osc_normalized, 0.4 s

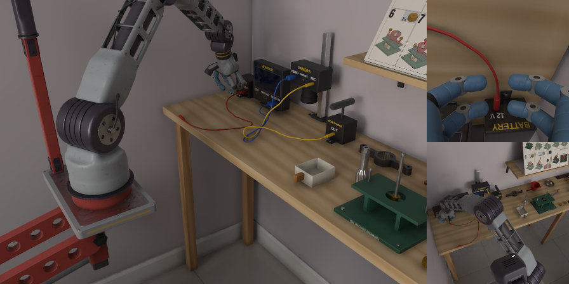R 941 320 51, 26 13 -96, -11 99 10, 23, tips 19 -20 131, 18 20 131, -18 19 131, -18 -20 131. Base. Camera 38 -1042 655, 46 77 -45, 85 -53 -3

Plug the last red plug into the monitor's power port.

[-0.295, -0.076, 0.039, 0.062, -0.620, 0.443, 0.63, 0.000, 0.000, 0.000, 0.000, 0.000, 0.000, 0.000, 0.000, 0.000, 0.000, 0.000, 0.000, 0.000, 0.000, 0.000]
